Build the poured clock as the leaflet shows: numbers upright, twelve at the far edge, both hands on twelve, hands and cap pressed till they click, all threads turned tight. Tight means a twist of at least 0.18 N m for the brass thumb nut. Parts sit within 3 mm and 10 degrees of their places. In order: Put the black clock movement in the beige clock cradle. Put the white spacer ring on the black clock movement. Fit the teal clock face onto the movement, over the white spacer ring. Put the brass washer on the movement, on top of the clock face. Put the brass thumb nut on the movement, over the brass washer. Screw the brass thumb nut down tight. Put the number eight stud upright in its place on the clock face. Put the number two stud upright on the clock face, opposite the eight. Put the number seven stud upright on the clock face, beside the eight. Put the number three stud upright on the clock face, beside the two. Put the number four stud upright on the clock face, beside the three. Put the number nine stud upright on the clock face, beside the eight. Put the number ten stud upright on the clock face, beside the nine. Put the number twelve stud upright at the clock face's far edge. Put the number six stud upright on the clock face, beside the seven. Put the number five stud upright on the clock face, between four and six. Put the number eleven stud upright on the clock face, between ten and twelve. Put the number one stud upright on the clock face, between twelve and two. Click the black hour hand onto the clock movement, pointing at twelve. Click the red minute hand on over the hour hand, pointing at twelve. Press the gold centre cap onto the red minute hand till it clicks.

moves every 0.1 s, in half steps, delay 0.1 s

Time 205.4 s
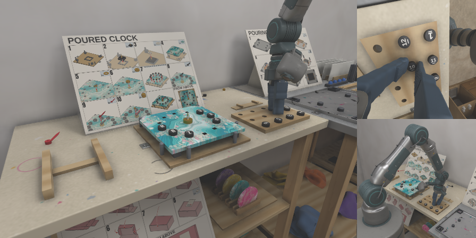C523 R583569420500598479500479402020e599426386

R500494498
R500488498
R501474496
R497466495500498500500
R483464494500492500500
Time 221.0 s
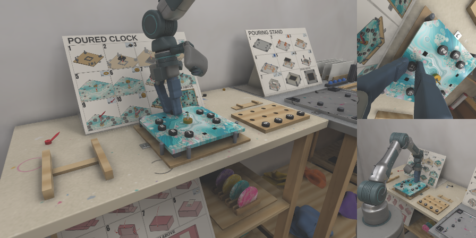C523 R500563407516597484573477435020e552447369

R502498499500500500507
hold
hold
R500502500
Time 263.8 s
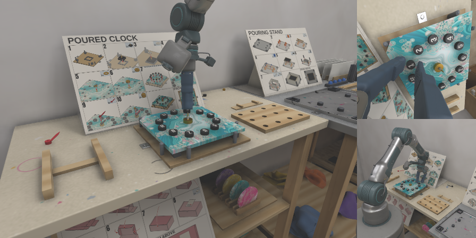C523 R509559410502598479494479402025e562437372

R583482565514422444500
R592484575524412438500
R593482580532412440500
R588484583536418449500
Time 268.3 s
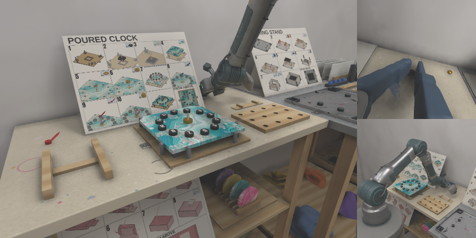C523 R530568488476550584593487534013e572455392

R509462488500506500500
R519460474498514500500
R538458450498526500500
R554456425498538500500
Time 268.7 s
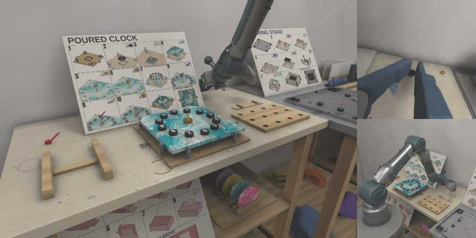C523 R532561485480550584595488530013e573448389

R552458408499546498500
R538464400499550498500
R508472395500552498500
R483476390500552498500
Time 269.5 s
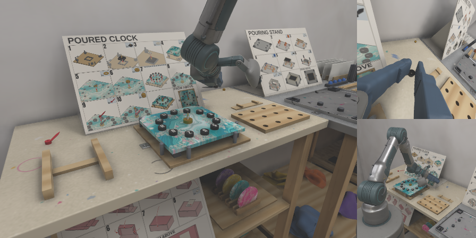C523 R537548445537550578592487464013e555437363

R455488385500554498500
R451496386500558498500
R446502387499562498500
R442504388500564498500
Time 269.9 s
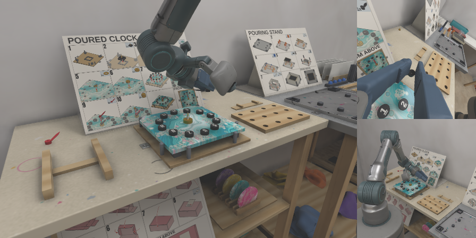C523 R528546421565550558572486432013e544445354

R441508390500564500500
R444508397498560500500
R457504419499546498500
R475502446500532498500
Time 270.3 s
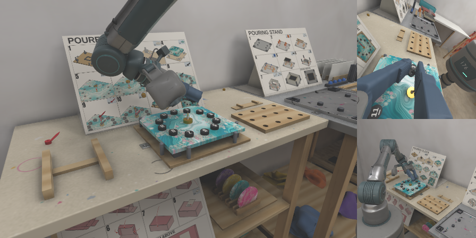C523 R515547398584549524535486407013e534463351

R490500473500516500500
hold
hold
hold
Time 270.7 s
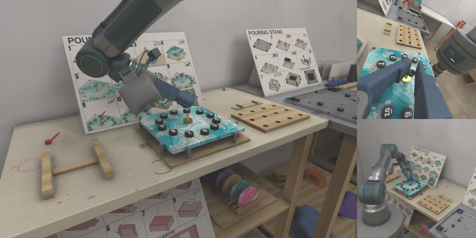C523 R511548390586549512521486403013e532470351

hold
hold
R504498501
R506498501
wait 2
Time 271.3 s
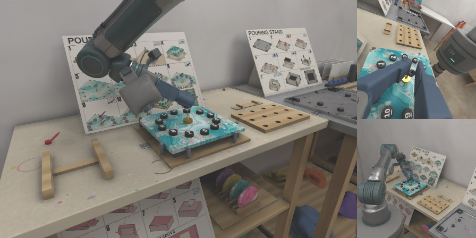C523 R511548390587549512521485403013e532470351

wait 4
R504500501
R503502503
R505506503
R507510504
R507512504
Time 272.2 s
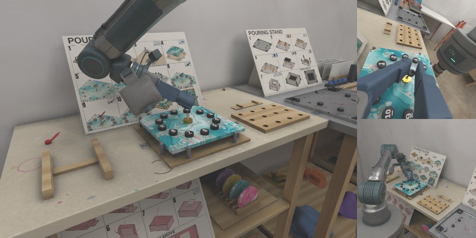C523 R512549391587549511521485403013e532470352

R505510503
R504510501
R502510499
R502508499
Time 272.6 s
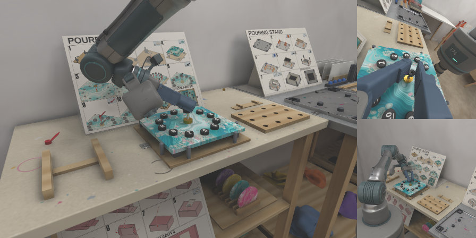C523 R512552392587549511521485403013e532472352

R504504501
R504500501
hold
hold
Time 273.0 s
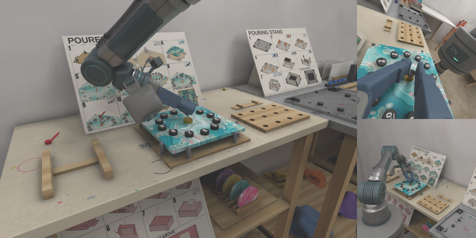C523 R512553392587549512521486403013e532473352

R502500499
hold
R504504501
R504506501
R504506501
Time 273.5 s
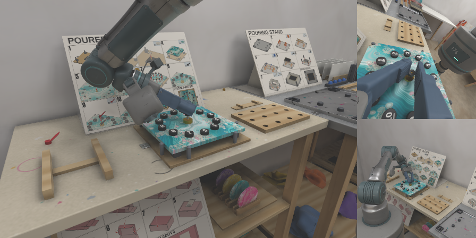C523 R512554392587549512521485403013e531474352

R502502499
hold
hold
R504498501
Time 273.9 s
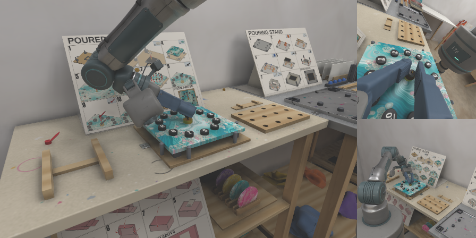C523 R512555391587549512521485403013e531475352

hold
hold
R502500500
R502504500
R502510500
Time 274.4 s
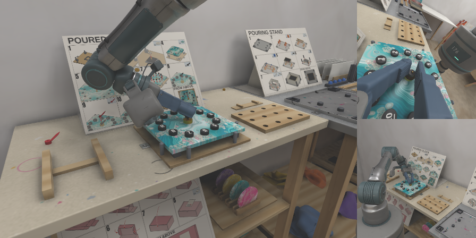C523 R512556392587549511521485403013e531475352

R504512501
R504510501
R504514501
hold
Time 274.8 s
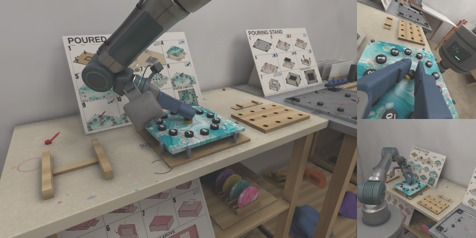C523 R512557391587549512521486403013e531477352

R504512501500500502500
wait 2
R504510501
R504506501
R504502501
R504496501
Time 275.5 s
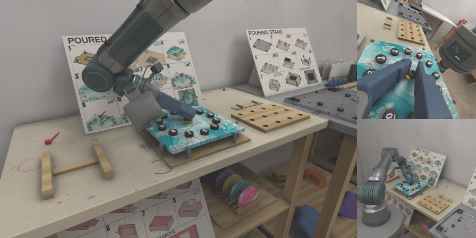C523 R512557391587549511521486403013e531477352

R504494501
R502492500
hold
hold
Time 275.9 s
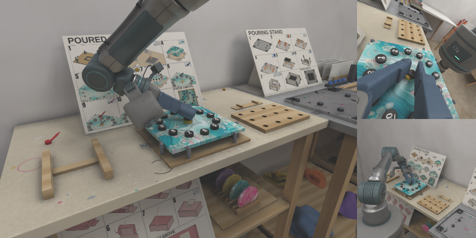C523 R512557391586549511521486403013e531476352

hold
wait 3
R504498501
R504500501500500500510
R502498500500500500506
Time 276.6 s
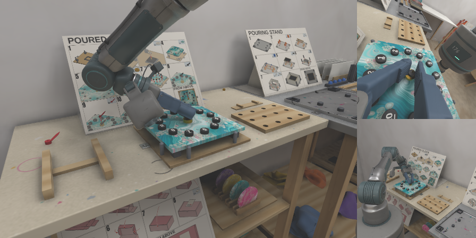C523 R512557392586549511521486403013e531475352

R502498500
hold
hold
R504500501
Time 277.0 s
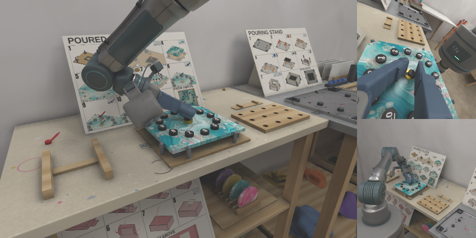C523 R512556391587549511521485403019e531476352

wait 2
R504498501
R504494499
R504482499
R505466497
R503446497
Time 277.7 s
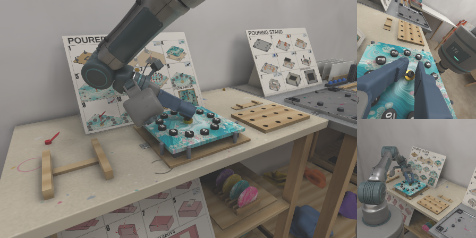C523 R512554391587549511521485403019e531474352

R502434499
R502440500
R504456501
R504476499
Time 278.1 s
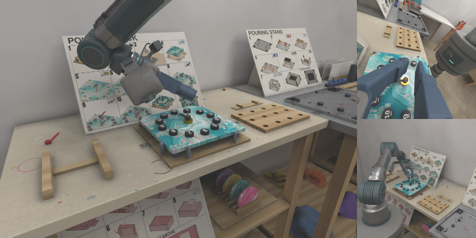C523 R512543391586549511521486403019e533466351

hold
hold
hold
B501503500
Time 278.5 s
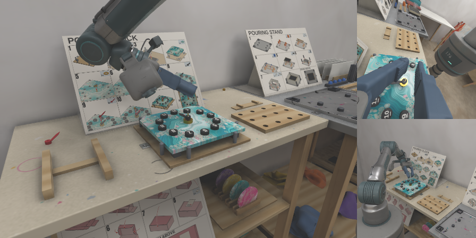C523 R512541391586549511521486403019e534464351

B503511500
B507522500
R499498498 B510534500
B513545500
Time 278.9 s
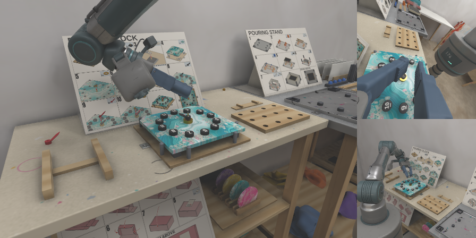C523 R507541388586549511521485403019e530464348

B516553499
B518559499
B518562500
B518563500
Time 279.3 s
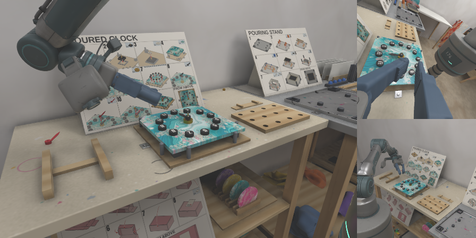C523 R487541374586549511521485403019e512464336

B518561500
B517557500
B515550500
B513541500
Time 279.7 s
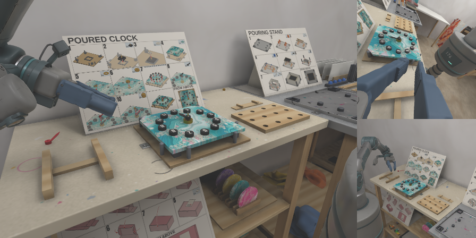C523 R466541358587549511521486403019e490464320

B509530500
B505518500
hold
hold
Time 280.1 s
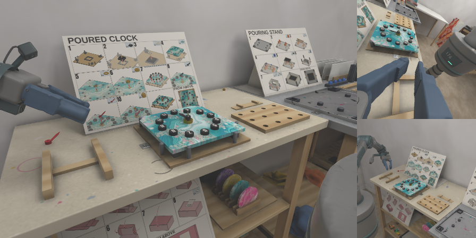C523 R457541351587549511521486403019e478464312

hold
hold
R490504508500492500505
R476512523500480500500
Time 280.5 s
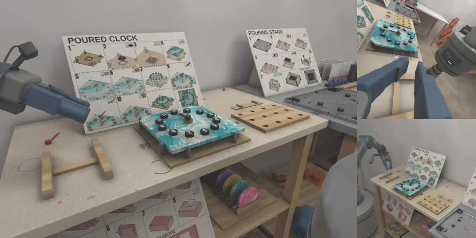C523 R457541352586549512521486403019e478464312

R455524540501464502500
R437534554501452502500
R426540562501444502500
R423542567502442500500
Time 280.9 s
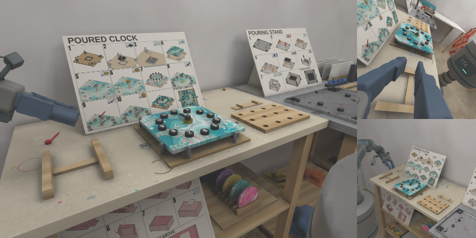C523 R445547361580550535547486413024e475472309

R421542568502440500500
R421542568501440502500
R421540566501440502500
R424538563501442502500
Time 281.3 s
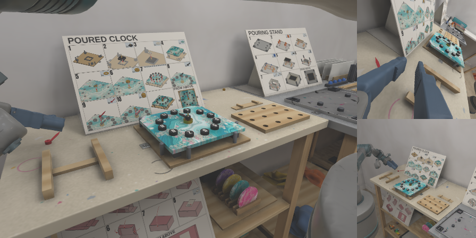C523 R428556375558550564578487439024e472483306

R440528549501454502500
R463518532501470502500
R482508514501484502500
R497500505
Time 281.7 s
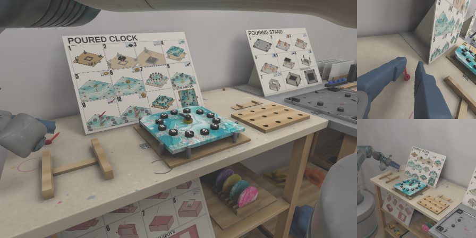C523 R417562384538549578592487463024e472486306

R502496500
hold
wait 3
R502496499
hold
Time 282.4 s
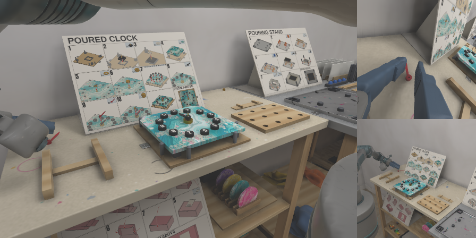C523 R416562384537549579593488464024e472486306

hold
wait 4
R506504500498500500496
R506514500
R508524500
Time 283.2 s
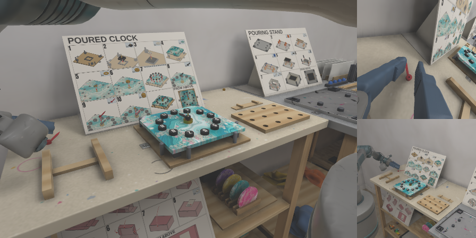C523 R416563384537549579593488464024e472486306

R507526498500500502500
R506520500
R504512499
R502506500
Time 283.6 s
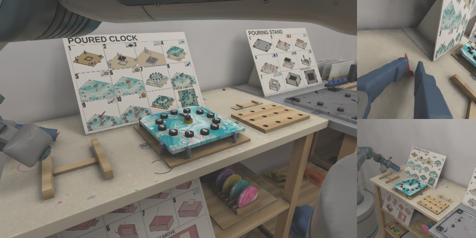C523 R417568384537550578593488464020e472489306

R500502500
hold
hold
R502502499500500500490
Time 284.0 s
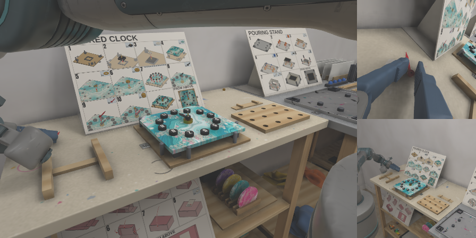C523 R417569384537550579593488464019e472491306

R502500499500500500490
R502500499500500500483
hold
hold
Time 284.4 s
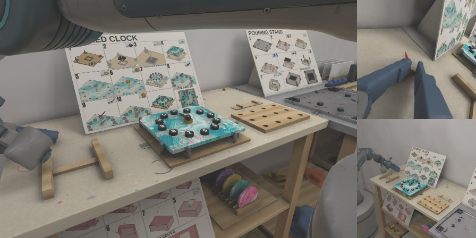C523 R416569384537549579592488464013e472492306

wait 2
R502494499
R502486499
R502474500
R506462500
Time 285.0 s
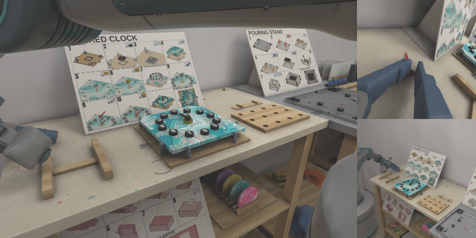C523 R416568384537549579593488464013e472491306

R520452495498502500500
R540444490498504500500
R567434482500508500500
R589428475500510500500
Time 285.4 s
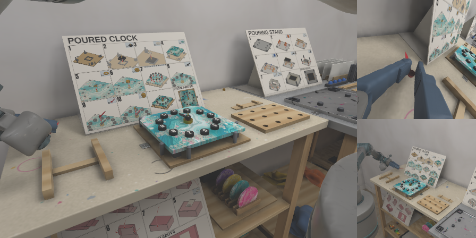C523 R420560383537550578592488464013e473478306

R602434481
R609446493499500498500
R616464513499490498500
R621480527498482500500
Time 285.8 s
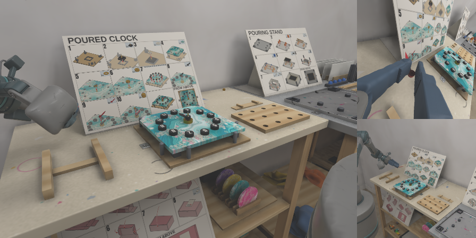C523 R440547380539549578592488462013e481451305

R623488534498478500500
R622490533498476500500
R621488535499476498500
R622490533499476498500
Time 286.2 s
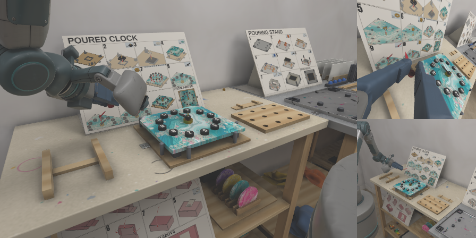C523 R465544387525550583597488478013e495432310

R621498529499476498500
R620506525500476498500
R617516518500476498500
R611524510502478499500
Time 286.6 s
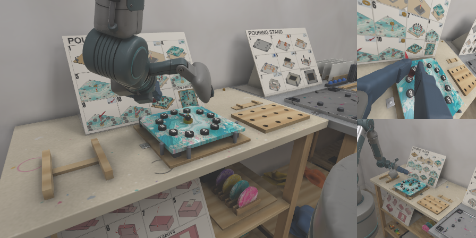C523 R490544394510550586599486496013e510422318

R588522504502484499500
R558514500502490500500
R527506499
hold
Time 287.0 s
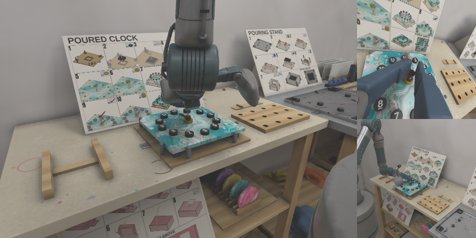C523 R509548396499550587599486509013e519423329

R500498498500500498500
hold
hold
hold
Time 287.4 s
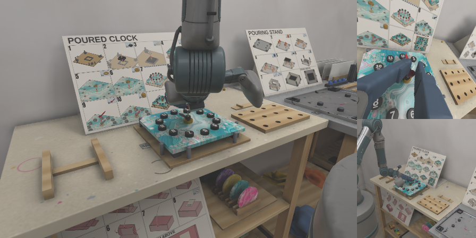C523 R510549396499549587599486509013e519423329

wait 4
R497498497
hold
hold
hold
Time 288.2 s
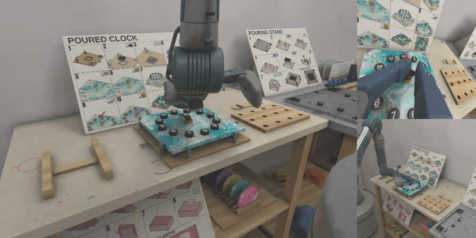C523 R509549396499549587599486510013e519423329

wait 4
R502500499
R502504500502502500500
R501506502502504500500
R501508502
R502508500
